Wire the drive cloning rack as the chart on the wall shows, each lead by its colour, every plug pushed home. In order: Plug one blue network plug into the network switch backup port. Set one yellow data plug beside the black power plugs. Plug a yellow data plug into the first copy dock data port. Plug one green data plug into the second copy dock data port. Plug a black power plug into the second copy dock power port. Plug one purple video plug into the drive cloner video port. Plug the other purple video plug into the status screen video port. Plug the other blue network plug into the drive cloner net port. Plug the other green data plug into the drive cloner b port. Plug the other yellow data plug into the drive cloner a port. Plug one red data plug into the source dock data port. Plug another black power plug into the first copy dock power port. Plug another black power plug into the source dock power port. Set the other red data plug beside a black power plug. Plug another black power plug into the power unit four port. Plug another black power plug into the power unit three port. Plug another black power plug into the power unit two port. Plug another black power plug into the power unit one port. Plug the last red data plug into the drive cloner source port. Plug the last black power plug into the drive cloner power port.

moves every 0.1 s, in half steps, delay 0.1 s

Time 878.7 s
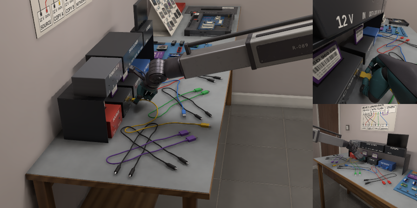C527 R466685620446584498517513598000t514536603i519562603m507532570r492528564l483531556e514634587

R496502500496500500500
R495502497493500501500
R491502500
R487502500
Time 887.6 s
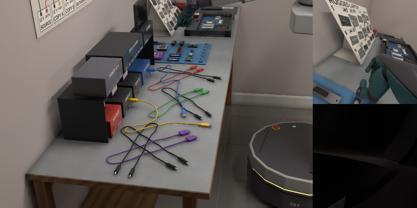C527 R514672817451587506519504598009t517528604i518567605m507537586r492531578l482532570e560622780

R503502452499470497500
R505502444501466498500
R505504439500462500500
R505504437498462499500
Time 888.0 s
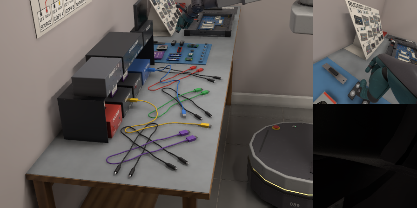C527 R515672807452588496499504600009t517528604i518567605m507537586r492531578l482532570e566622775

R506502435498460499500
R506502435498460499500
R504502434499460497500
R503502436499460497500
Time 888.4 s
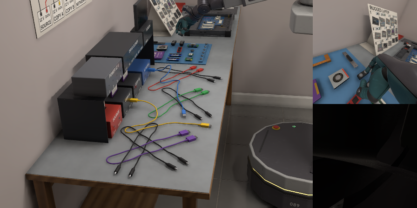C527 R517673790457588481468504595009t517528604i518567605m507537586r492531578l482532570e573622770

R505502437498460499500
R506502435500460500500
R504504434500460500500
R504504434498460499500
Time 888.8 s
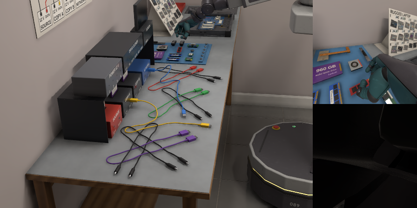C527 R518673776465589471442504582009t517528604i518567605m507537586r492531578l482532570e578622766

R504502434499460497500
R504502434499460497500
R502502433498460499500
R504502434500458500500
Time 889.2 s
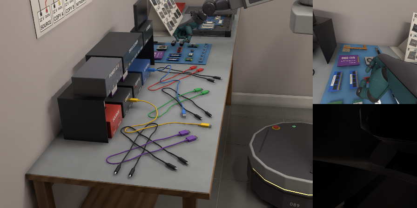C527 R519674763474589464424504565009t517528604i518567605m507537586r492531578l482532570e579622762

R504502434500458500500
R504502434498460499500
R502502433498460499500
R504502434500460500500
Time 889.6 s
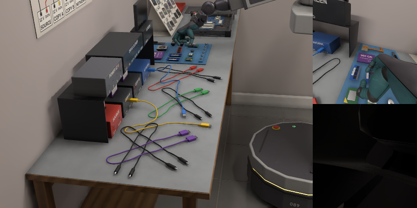C527 R521675748486590459409504540009t517528604i518567605m507537586r492531578l482532570e578623758

R504502434500460500500
R504502434498460499500
R502500433498460499500
R502500433501458498500
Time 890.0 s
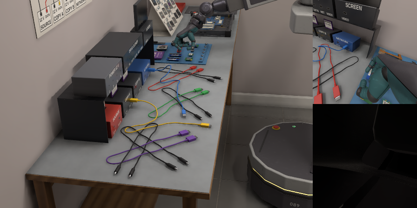C527 R522675734498590457401504513009t517528604i518567605m507537586r492531578l482532570e575623754

R504502434501458498500
R504502434500460500500
R502502433498460499500
R502502433498460499500
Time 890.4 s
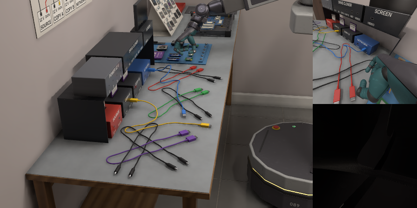C527 R524676720511591460401504484009t517528604i518567605m507537586r492531578l482532570e569623748

R504502434500460500500
R505500432500460500500
R505500432500460500500
R502500433500460500500
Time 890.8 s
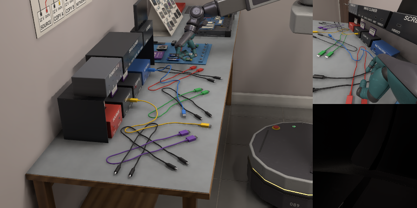C527 R525676703523591466412505453009t517528604i518567605m507537586r492531578l482532570e562624740

R502502433500460500500
R502502433500462500500
R505502432500462500500
R504500434500460500500
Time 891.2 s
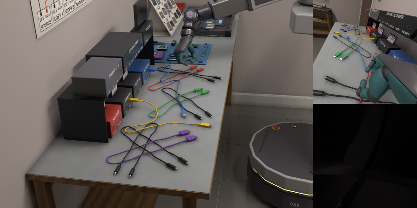C527 R526677691530592474426505433009t517528604i518567605m507537586r492531578l482532570e553624729

R504500434497460501500
R504502434497462501500
R504502434500462500500
R505500432500460500500
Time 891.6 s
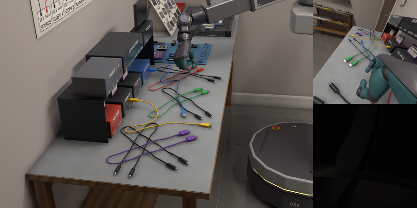C527 R527677677535592483448504415009t517528604i518567605m507537586r492531578l482532570e545625716

R504500434499462502500
R505502437499464502500
R504506443500468500500
R502512454500472500500
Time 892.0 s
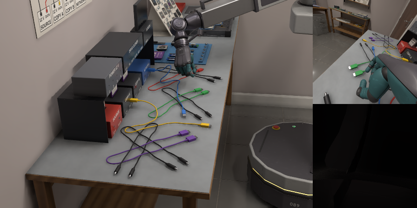C527 R529678661538593496477505403009t517528604i518567605m507537586r492531578l482532570e537625701

R501524473500482500500
R501532489
R500522500
R499506502
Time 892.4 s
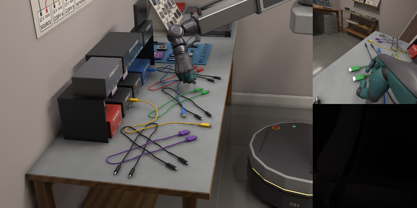C527 R529683656538592500488505401009t517528604i518567605m507537586r492531578l482532570e533630693

hold
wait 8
R501504498497500496500t500496500i500504500
R503510495498500492500t499494501i499507500
R505514491498500487500
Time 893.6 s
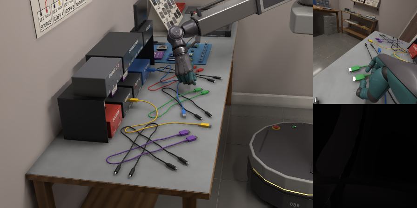C527 R529684655539592500488505401010t517527604i518568605m507537586r492531578l482532570e533631693

R506518489499502486500
R506526489499502488500
R505530491498502492500t500499500
R502528496
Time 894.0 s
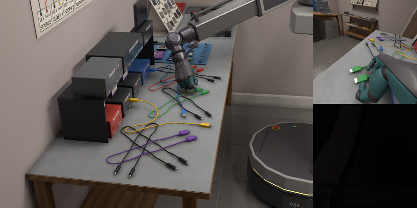C527 R531688653547588499487505401018t516522605i517574605m507537586r492531578l482532570e530637691

R500524500499500497500
R499514502
hold
Ri499501502r499500500
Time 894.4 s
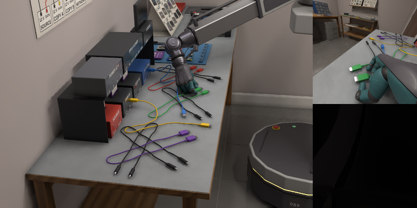C527 R531692652549587497487504401018t517522605i517573604m507537586r492531578l482532570e529641690

hold
Rt500501499i499500502
R500504504t501505500i500497502
R500502504
Rt501504500i500497501
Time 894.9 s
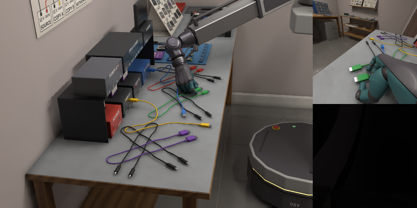C527 R531692652549587497487504401017t517523604i517573604m507537586r491531578l481532570e529641690

Rt500503500i500496501
Ri500496500
R502506505i500496500
Rt500502499i500495500
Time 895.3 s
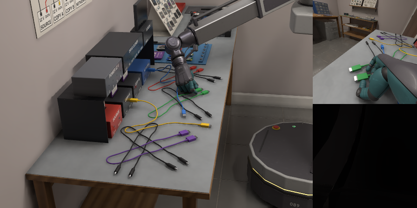C527 R531692652549587497487504401012t517527604i518572605m507537586r491531578l481532570e529641690

Rt500502499
R500506504t500502500
Rt500502500i500496500
hold
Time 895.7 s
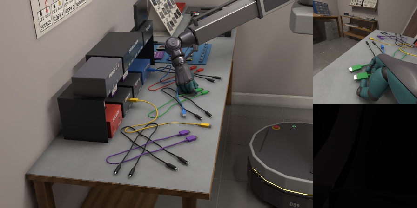C527 R531692652549587497487504401008t517529604i518569605m507537586r491531578l481532570e529641690

Rt501502500i500496500
R502504505
R502502505t500502500
Rt500501500i499501501
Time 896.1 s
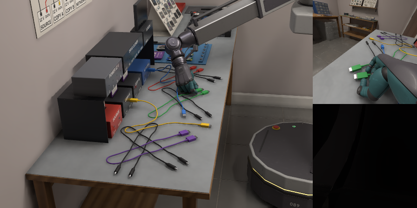C527 R531692652549587497487504401006t518531604i518568604m507537586r491531578l481532570e529641690

R500502504t501505497i501493498m500499499r500500498l501500499
Rt502512493i503486493m500498496r501499496l502499496
Rt502518490i504480489
Rt502515492i503483491m500498496r500499496l502500496
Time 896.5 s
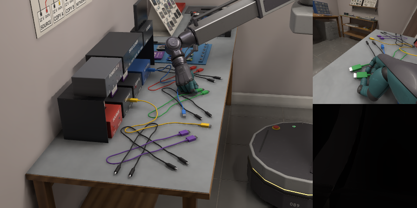C527 R531692652549587498487504401002t518534603i518565604m507536585r491531576l482532569e529641690

Rt502516492i503484491m500498496r500499496l502500496
Rt502517490i503484491m500498496r500499496l501500496
Rm500499496r500499496l501499496
Rt501517489i503483491m500499496r500499496l501499496
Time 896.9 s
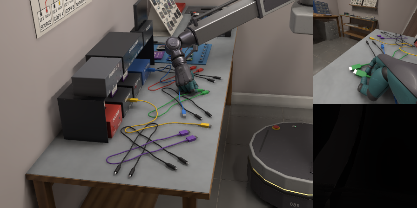C527 R531692652549587498487505401000t519536604i519562602m507533580r492529571l483531563e529641690

Rt501518488i503483490m500499496r500499496l501500496
Rm500499496r500499496
Ri502482490m500499496r500500496
R501494503
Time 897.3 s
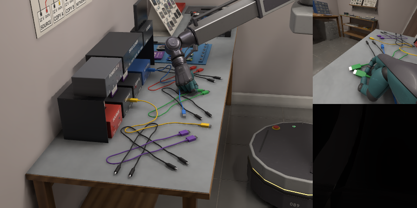C527 R531692652549587498487505401000t519536604i519562603m507532575r492528567l484531558e529641690

R501482503m500500497l500500499
R499472502500506500500t501518488i503483490m500500497r500501497
R498470504500514500500t501514491i502487493m500500497r500500497l500500499
R496476503500524500500t500509494i501491496
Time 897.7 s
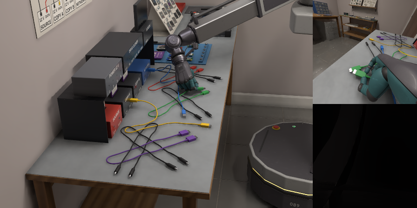C527 R531689652549587497486505401000t519536605i519561604m507532571r492528565l483531557e530638690

R495482504500530500500r499500498
R495488504499534502500m500501499
R494492503497538501500m500501500
R494492503498540499500t501511494i502490495r500501499l501500501
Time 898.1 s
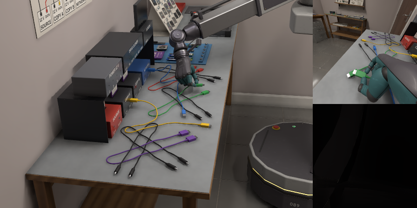C527 R530685652548587489469505405000t518535605i518561604m507532570r492528564l483531556e536634694

R495492504500538500500t501513492i502489493
R495492504500538500500t501515491i503487492
R495492504500538500500t501517490i503485491
R495492504500538500500t501513492i502489494
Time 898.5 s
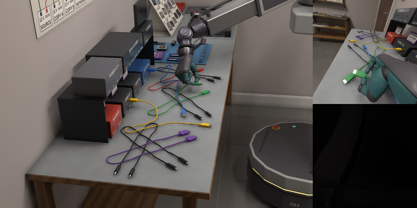C527 R529684652542587475441505419000t518535605i519561604m507533570r492529564l483531556e544633698

R496494503499538502500
R496494503499538502500t502512493i500490495
R495492504500540500500t502511493i501491495
R495492504500540500500t501513492i501490495
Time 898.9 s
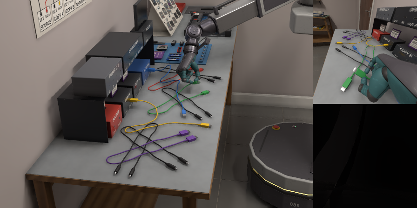C527 R528682652533587464421504439000t517535605i519561604m507533570r492529564l483531556e553632699

R496492503500538500500t502515490i502488493
R495492502502538501500t502517489i502486492
R495492502502538501500t502519487i503485490
R496492503500538500500t502521485i502483489
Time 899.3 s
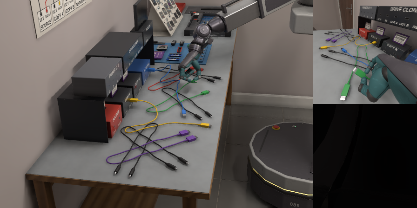C527 R526681652522587456407505464000t518535605i520560604m507533570r492529564l483531556e562630697

R495494504500538500500
R494494503500538500500
R495492502500538500500
R496492503500540500500
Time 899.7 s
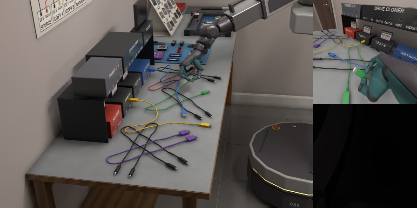C527 R525679652509587452401505490000t518535606i520560604m507533570r492529564l483531556e569628693

R496492503502540501500
R494494503502540501500
R495494502500538500500
R496494503500538500500
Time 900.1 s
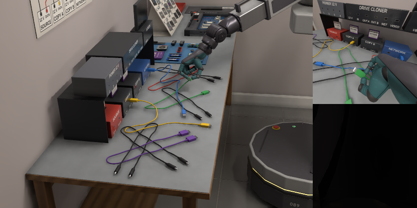C527 R523678652495587451402504519000t518535606i520560603m507533570r492529564l483531556e575627687

R496492503500540500500t503522483i502484490
R494494503500540500500
R495494502500538500500
R495494502500534500500
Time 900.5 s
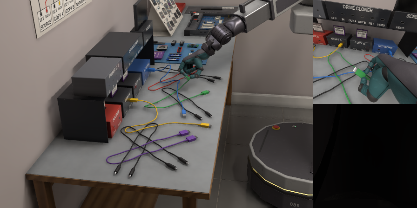C527 R522676652483587453409505542000t518535606i520560603m507533570r492529564l483531556e578626679

R496494503502530501500
R496494503503526499500t502520484i502486491
R497496501501520498500t502516488i502491495m500500499
R496498503500512500500t501511491i500495498l501500500
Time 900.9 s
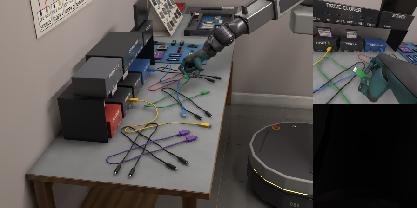C527 R521675652472587460423504564000t518535606i520560604m507533570r492529564l483531556e578625672

Ri499494497
Rl500500501
hold
hold
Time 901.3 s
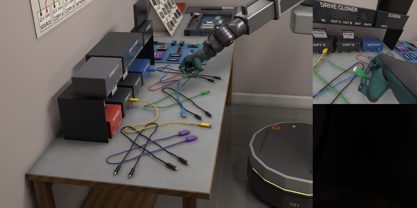C527 R521675653469587461427504568000t518535605i519560604m507532569r492529564l483531556e578625670

hold
R500500504
R502498505 B500501500
R502498508 B499503500
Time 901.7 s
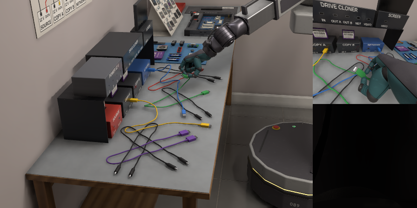C527 R521675653469587462426504568000t518535605i519560604m507532569r492529564l483531556e578625671

R501500510 B499505500
R501500512 B499506500
R500500516 B499506500
R503498520 B498507500
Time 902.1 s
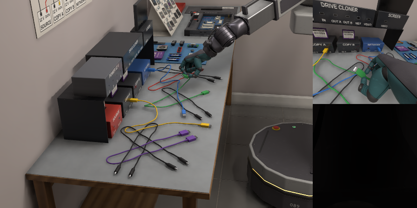C527 R521675652469587462426504568000t518535605i519560604m507532569r492529564l483531556e578625670

R504498522 B498509500
R504500522 B498510500
R503500524 B498511500
R504498527 B497512500
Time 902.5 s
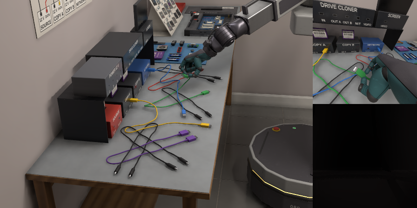C527 R521675653469587461426504568000t518535605i519560604m507532569r492529564l483531556e579625670

R505498528 B497513500
R505500528 B497514500
R504500531 B497514500
R505500532 B497515500
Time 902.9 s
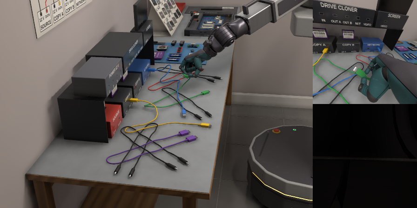C527 R521675653469587461426504568000t518535605i519560604m507532569r492529564l483531556e579625670

R507498533 B497516500
R507500533 B497516500
R506500535 B497516500
R507500538 B496517500
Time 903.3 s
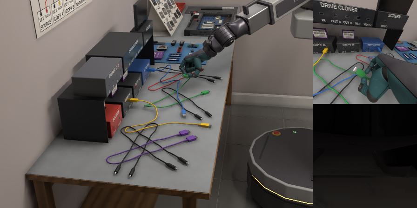C527 R521675653469587461426504568000t518535605i519560604m507532569r492529564l483531556e579625669

R506500535 B496517500
R506500535 B496517500
R505498537 B497517500
R506498535 B497517500
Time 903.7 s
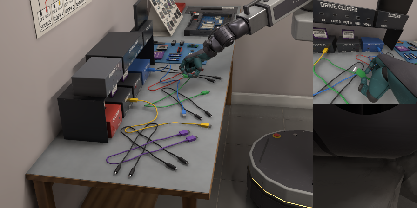C527 R521675653469587461426504568000t518535605i519560604m507532569r492529564l483531556e580624668

R508500536 B497517500
R508500536 B496517500
R506498535 B496517500
R505498532 B497516500
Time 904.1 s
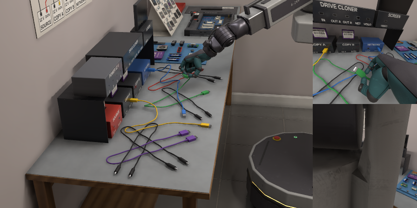C527 R521675653469587461426504567000t518535605i519560604m507532569r492529564l483531556e580624667

R505500532 B497515500
R505500532 B497515500
R506500531 B497514500
R505500528 B497513500
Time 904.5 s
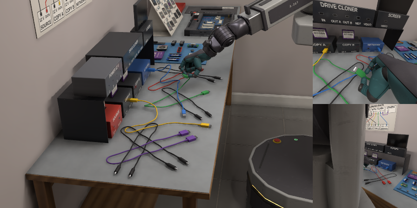C527 R521675653469587461426504567000t518535605i519560604m507532569r492529564l483531556e580624666

R504500527 B497513500
R505500525 B498512500
R504500522 B498511500
R504500522 B498509500
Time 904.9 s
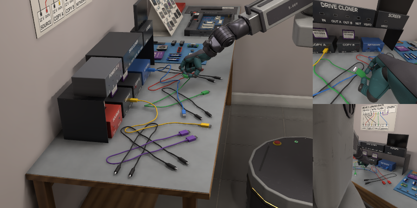C527 R521675652469587461426504568000t518535605i519560604m507532569r492529564l483531556e581624665

R503500520 B498508500
R502498517 B498507500
R501498514 B499507500
R501500512 B499505500
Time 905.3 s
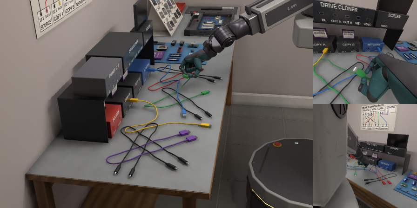C527 R521675653469587461426504568000t518535605i519560604m507532569r492529564l483531556e581624665

R500500509 B499504500
R501498507
B500501500
hold
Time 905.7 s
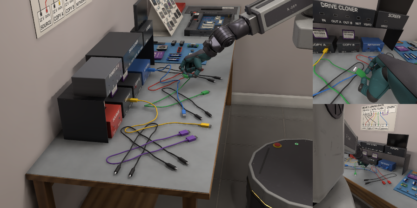C527 R521675652469587462426504568000t518535605i519560604m507532569r492529564l483531556e581624664

R498500504
hold
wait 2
R494500503500504500500
R487502502500510500500
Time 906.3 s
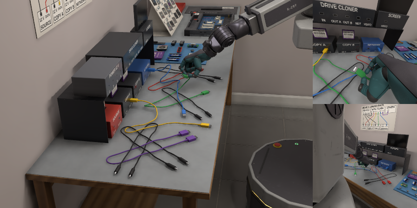C527 R521675653469587462427504568000t518535605i519560604m507532569r492529564l483531556e581624664

R480504503500516500500
R473506504500522500500
R466508504500528500500
R459510505498534499500
